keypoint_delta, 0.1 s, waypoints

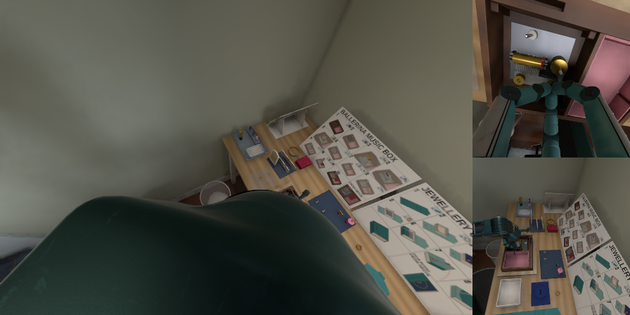R 226 778 135, 0 100 0, 14 0 -99, 2, tips 0 -9 150, 8 5 151, -8 4 150. Base. Camera 1607, 0 88 48, 100 0 0

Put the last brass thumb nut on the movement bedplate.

R498502500511500496489500508t500509495i485491490m514492490 B500500500
